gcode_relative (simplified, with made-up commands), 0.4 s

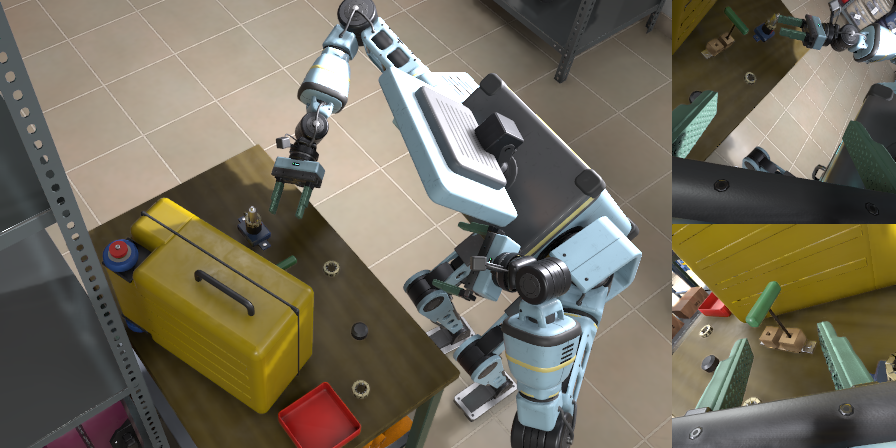R 479 -282 147, 70 64 -33, 59 -77 -25, 57. L 342 116 376, 20 -81 -55, -77 -47 42, 110. Base. Camera 1002 673 1630, -33 -48 -82, -85 53 4

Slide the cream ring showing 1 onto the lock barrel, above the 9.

T1 G91 G1 X-31.5 Y48.2 Z-36.5 A-6.9 B-0.3 C17.9 S57.4
